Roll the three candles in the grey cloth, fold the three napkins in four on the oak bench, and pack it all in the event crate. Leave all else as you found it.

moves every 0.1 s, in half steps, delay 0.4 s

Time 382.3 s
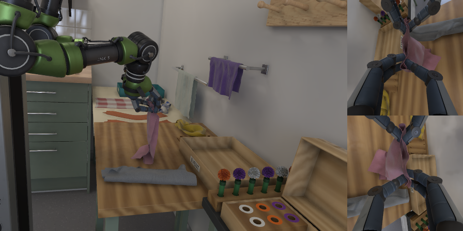C516 R489563480543574551579442518000t500496642i512506645m488506645e413516399 L484563501559564450421558482000t500505642i512492645m488492645e381515516

R538540509497500510500 L538540509499500511500
R536540508497500510500 L536540508497500510500
R535538507499500511500 L534538509497500510500
R533536506499500511500 L532538508497500510500
R531534505497500510500 L530536507500500509500
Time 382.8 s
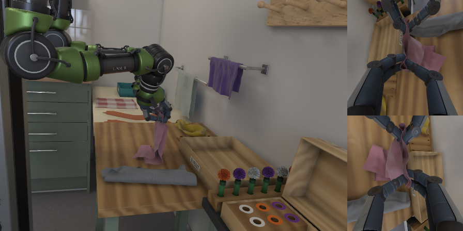C516 R498572482537578550583448519000t500496642i512506645m488506645e421518407 L493572503554567449417553481000t500505642i512492645m488492645e393518519

R529534504497500510500 L528534506500500509500
R527534505498500508500 L526534507500500509500
R525534504498500508500 L524534506498500508500
R522530505498500508500 L522530505498500508500
R519526503498500508500 L520526504498500508500
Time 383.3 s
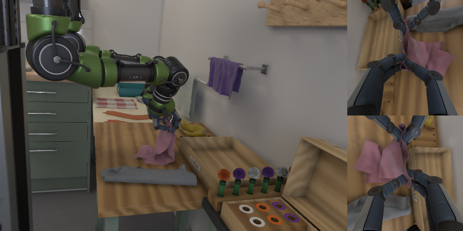C516 R506581484531582549587455520000t500496642i512507645m488506645e431519414 L501581505549570448413546480000t500505642i512492645m488492645e405519521

R514520503 L514520503
R509514500498500504500 L510514503500500504500
R504508500
R500502500
hold
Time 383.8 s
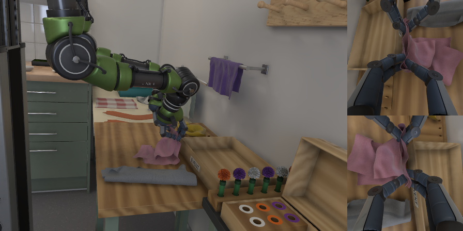C516 R511588485525584548590461521000t500496642i512507645m488506645e440518419 L506588506544572447411540479000t500505642i512492645m488492645e416518523

hold
hold
hold
hold
hold
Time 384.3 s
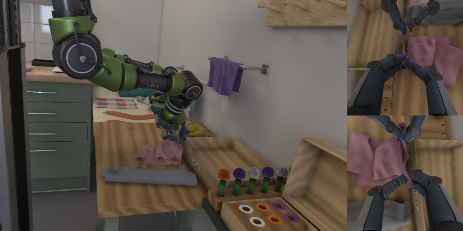C516 R513590485524585547591463521000t500496642i512507645m488506645e442518420 L508590507543573446410538479000t500505642i512492645m488492645e419518524

R498492499501500498500 L498492499501500498500
R498484499503500495500 L498484499502500496500
R498472499502500492500 L498474499502500492500
R496462498504500488500 L497464501501500489500
R498452499505500487500 L498454499502500488500
R498446499504500484500 L500446500503500486500
R500442500504500484500 L500442500504500484500
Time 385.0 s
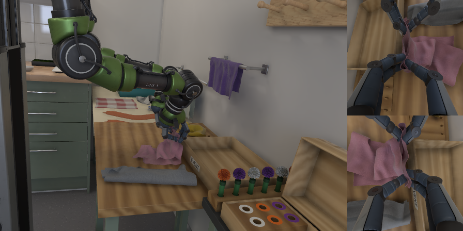C516 R513589485525585547590462521000t500496642i512507645m488506645e442518420 L508589507543573447410539480000t500505642i512492645m488492645e418518524

R503440499504500484500 L502440501504500484500
R503440499504500484500 L502440501504500484500
R503440499504500484500 L503440499504500484500
R504438500504500484500 L503438499503500486500
R504436500503500486500 L504436500501500485500
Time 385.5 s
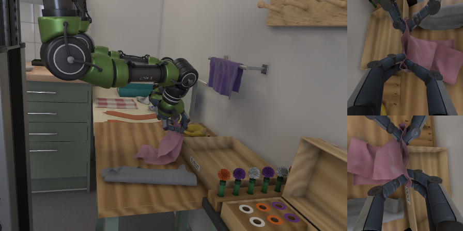C516 R513579485533580549586453520000t500496642i512507645m488506645e436519417 L508579507550570448414547480000t500505642i512492645m488492645e412519522

R508434502503500486500 L508434502501500485500
R508432502503500486500 L508434502504500484500
R508434502503500486500 L510434503504500484500
R508438502503500486500 L508436502503500486500
R508442502505500487500 L508442502503500486500
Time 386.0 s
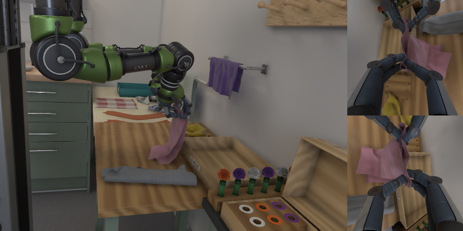C516 R514566485542575551580442518000t500496642i512507645m488506645e432519414 L509566507558565450420557482000t500505642i512492645m488492645e407519521

R506448501505500487500 L506448501502500488500
R504456500504500488500 L504456500502500488500
R503464499501500489500 L502464501501500489500
R501472498502500492500 L500472500502500492500
R500482500501500494500 L500480500501500494500
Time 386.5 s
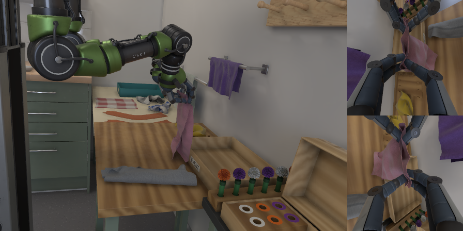C516 R517552486550569553573434517000t500496642i512506645m488506645e431519414 L512552508565559452427566483000t500505642i512492645m488492645e405519521

R498488499
hold
R498498499
hold
hold
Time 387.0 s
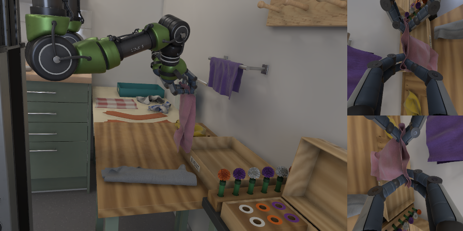C516 R518544486555564554568429515000t500496642i512506645m488506645e430519413 L513544508569555453432571484000t500505642i512492645m488492645e404519521

hold
hold
hold
hold
hold
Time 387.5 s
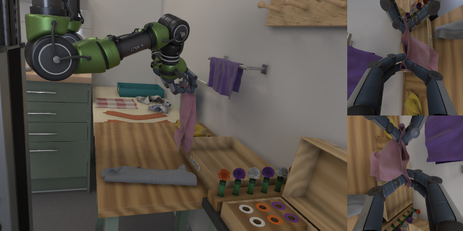C516 R518544486555563554568428515000t500496642i512506645m488506645e430519413 L513544508569555453432572484000t500505642i512492645m488492645e404519521

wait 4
R496502498 L496502498
R495506497499500502500 L496506500501500503500
R492512498500500504500 L492512498500500504500
R488518498499500506500 L489516499499500506500
R484522496499500506500 L484520496498500508500
R478522495499500506500 L480522496498502508500
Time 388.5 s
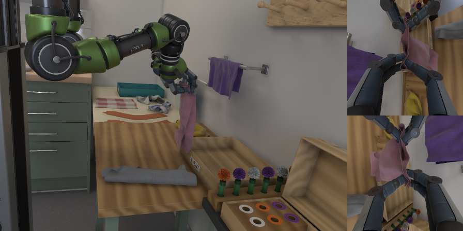C516 R518544486555563554568428515000t500496642i512506645m488506645e430519413 L513544508569555453432572484000t500505642i512492645m488492645e403519521

R472522492499500506500 L473522495
R468520492497500505500 L468520492500500504500
R462518491498500504500 L462518491500500504500
R457516491498500504500 L457518491
R456518490500500504500 L456518490498500504500
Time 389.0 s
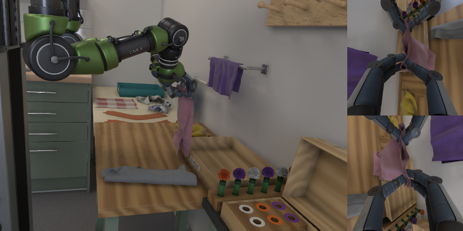C516 R516548486552566554571431516000t500496642i512506645m488506645e429519412 L511548508566558452429568484000t500505642i512492645m488492645e403519520

R456520490500500504500 L454520489498500504500
R457524488499500506500 L456522490499500506500
R457526488499500506500 L456526490499500506500
R457532488498500508500 L457532491498500508500
R457536491498500508500 L457536491498500508500
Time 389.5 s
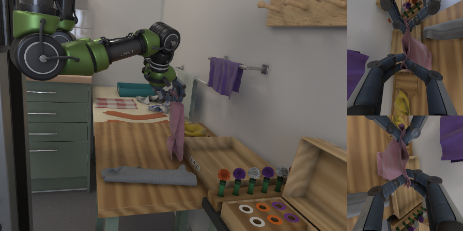C516 R508552484550568553573434516000t500496642i512506645m488506645e423518408 L503553506564559452427566484000t500505642i512492645m488492645e396518519

R456542490499500511500 L457542491499500511500
R457544491498500512500 L457544491498500512500
R456546490497500514500 L456546490497500514500
R456548490497500514500 L456548490497500514500
R456548490497498514500 L456548490497500514500
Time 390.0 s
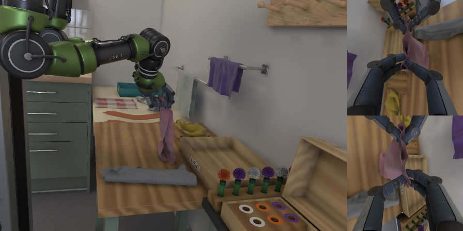C516 R498559482547572552576438517000t500496642i512506645m488506645e418517404 L494559504561562451424562483000t500505642i512492645m488492645e388517518

R457548488497498514500 L456548490497500514500
R457548488497500514500 L456548490497500514500
R456548490496500516500 L454550489496500516500
R454550489496500516500 L454550489496500516500
R454550489495500518500 L453550491496500516500
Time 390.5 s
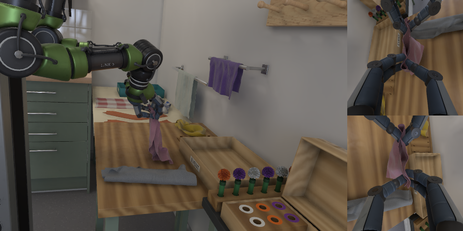C516 R489569480539577551582446518000t500496642i512506645m488506645e415517401 L484569501555567450418554481000t500505642i512492645m488492645e384516517

R454550489497500519500 L453550491497500519500
R454550489497500519500 L455550492497500519500
R456548490498500517500 L456548490497500519500
R456544490496500516500 L457544491496500516500
R458540489496500516500t500509496 L457540491496500516500
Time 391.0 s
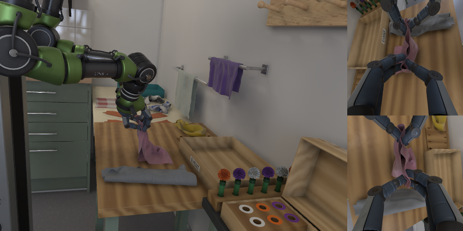C516 R479580478530582548588457520000t500496642i512507645m488506645e413516399 L474580499547571447412543480000t500505642i512492645m488492645e381515516

R460538490496500516500 L459538492497500514500
R462536491497500514500 L459536492497500514500
R461534493497500514500 L460536490497502514500
R462532491497498514500 L462534491497502514500
R462530491498498512500 L464530492498500512500
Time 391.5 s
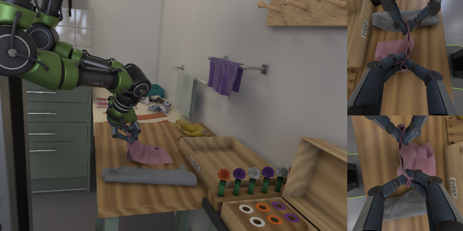C516 R469591475519587546593469520000t500496642i512507645m488506645e413516398 L464591497537575445407531479000t500505642i512492645m488492645e380515516

R466526491498500512500 L467526494498500512500
R470522493497500510500 L470522493499500511500
R478516495498500508500 L478516495498500508500
R484512496499500506500 L481512497499500506500
R490506497
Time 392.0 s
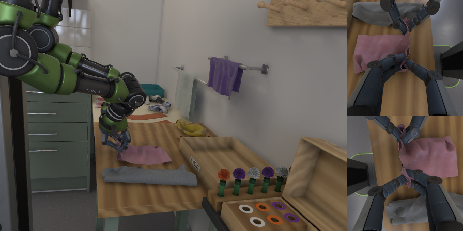C516 R461599474509589544596480522000t500496642i512507645m488507645e413516397 L456599495529577443404520478000t500504642i512492645m488492645e380515516

hold
L498500499
R498500499
hold
L500498500
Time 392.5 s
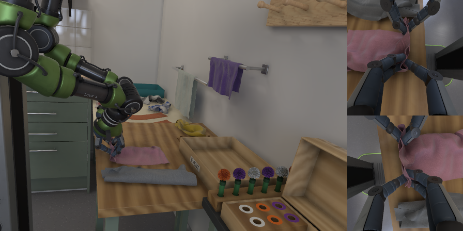C516 R456602472504590543597486521000t500496642i512507645m488507645e414516397 L451602494525578443403514478000t500504642i512492645m488492645e380515516

R502492501501500498500 L502492501499500497500
R505484503501500494500 L505484503501500494500
R512472504501500489500 L512472504503500490500
R516464504502500488500 L517462507502500488500
R523456508503500486500 L523458508503500486500
R529454509503500486500 L528456508503500486500
R536458510503500486500 L536458510503500486500
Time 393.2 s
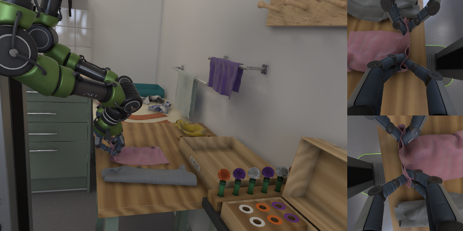C516 R456601473506590543596484521000t500496642i512507645m488507645e413516397 L451601494526578443404516478000t500504642i512492645m488492645e379515516

R543462509502500488500 L540462510502500488500
R549466510503500490500 L546466511502500488500
R554470513503500490500 L552470512503500490500
R556478514502500492500 L554476513502500492500
R559484513 L554484513
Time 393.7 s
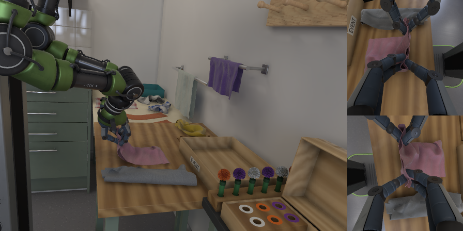C516 R462592474515588545594474521000t500496642i512507645m488507645e411515395 L458592496534576445406526479000t500504642i512492645m488492645e376514515

R560496512 L555496511
R559504513499500502500 L555506511498500504500
R559514513499500506500 L557514512499500506500
R559518513497500510500 L556518514498500508500
R557522512497500510500 L554522513497500510500
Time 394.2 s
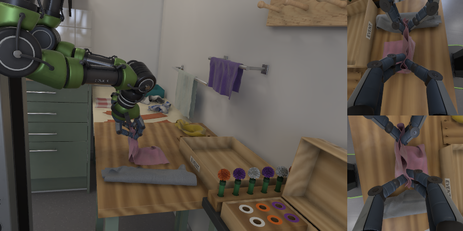C516 R475587477520586546592468521000t500496642i512507645m488507645e414516400 L469587499538575446408532479000t500504642i512492645m488492645e382515516

R552526512497500510500 L549526510497500510500
R549530510497500510500 L546530511498500512500
R544534510496500512500 L543534509498500512500
R539536507496500512500 L536534508498500512500
R535534507496500512500 L530534507499500511500
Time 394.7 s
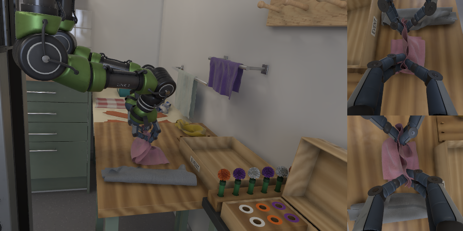C516 R488590480515588545594473521000t500496642i512507645m488507645e425519410 L482590501534576444406527479000t500504642i512492645m488492645e396518519

R525528504498500508500 L522528505500500509500
R517520502499500506500 L516522504499500506500
R509512500 L508512502
hold
hold
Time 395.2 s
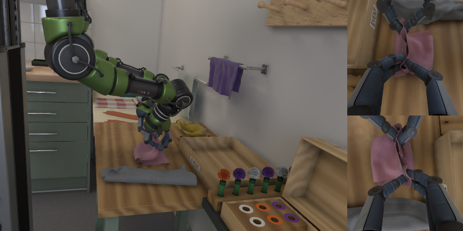C516 R497598482507590543596482522000t500496642i512507645m488507645e438518418 L490598503527577443404518478000t500504642i512492645m488492645e412519522

hold
R500502500498500504500 L500502500501500503500
R504504502499500506500 L504504502499500506500
R507508504499500511500 L510506503499500511500
R512512504497500514500 L513510505497500514500
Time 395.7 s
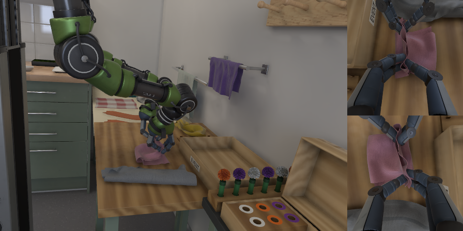C516 R499600483505590543596484522000t500496642i512507645m488507645e443518421 L492600504526578442404516478000t500504642i512492645m488492645e418518524

R516516504495500518500 L518512505498500517500
R518516505497500519500 L518514505497500519500
R519516503497500519500 L518512505497500519500
R515514501496500516500 L513510505496500516500
R512510499496500512500 L509506505498500512500
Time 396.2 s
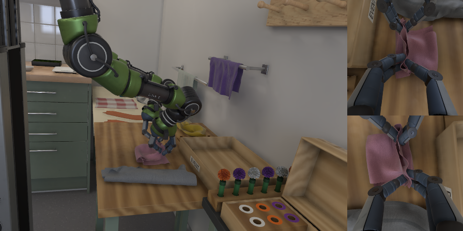C516 R500602483499591541597491522000t500496642i512507645m488507645e448517423 L494602504520579442403509478000t500504642i512492645m488492645e423517525

R505506498497500510500 L505504503498500508500
R503502499
Rt500509496
hold
hold
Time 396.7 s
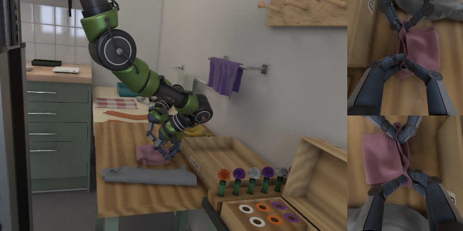C516 R504606484488591539597504522000t500496642i512507645m488507645e461512430 L497605505511579440403496478000t500504642i512492645m488492645e437513528

hold
Rm500490496
Lt500492497i500508497m500508497
Rt500505498i500494497m500493497 Lt500494498i500507498m500506498
Rt500497502i500501500m500501500 L500500500t500495498i500506498m500505498
R501500498t500491503i500505501m500505501 Lt500498500i500504499m500503499
Rt500488503i500507501m500508501 L502498501t500506502i500498500m500498500
R503498499t500489502i500507501m500507501 L502498501t500510503i500494501m500494501
R503498499t500494501i500505501m500505501 L502498501t500511503i500493501
